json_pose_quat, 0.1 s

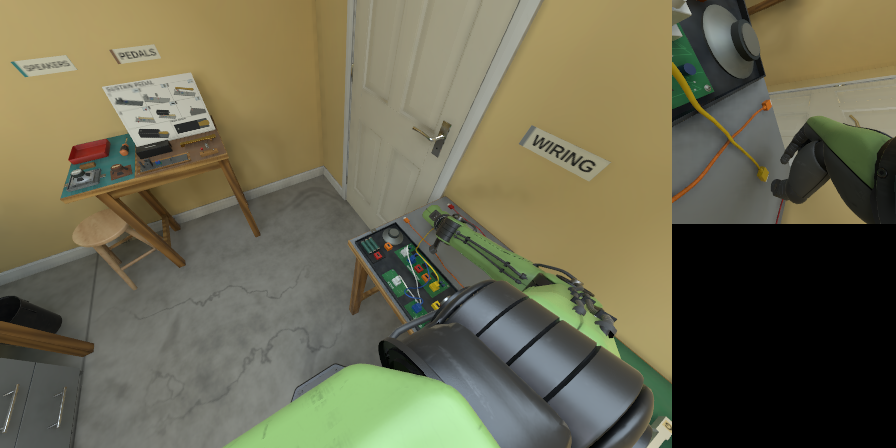R 406 -641 47, 2 -70 -72, 100 2 1, 14, tips 15 26 124, 15 67 125, 6 44 74, -10 40 66. Base. Head -29 52. Camera 117 -37 719, 55 -30 -78, -48 -88 0
{"arm": {"position": [0.406, -0.641, 0.047], "rotation": [0.272, 0.652, 0.659, -0.259], "gripper": 0.014, "thumb": [0.015, 0.026, 0.124], "index": [0.015, 0.067, 0.125], "middle": [0.006, 0.044, 0.074], "ring": [-0.010, 0.040, 0.066]}, "base": [0.000, 0.000, 0.000], "head": [-0.500, 0.899]}

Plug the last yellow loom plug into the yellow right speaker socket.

{"arm": {"position": [0.406, -0.642, 0.047], "rotation": [0.272, 0.651, 0.657, -0.264], "thumb": [0.016, 0.027, 0.124]}}
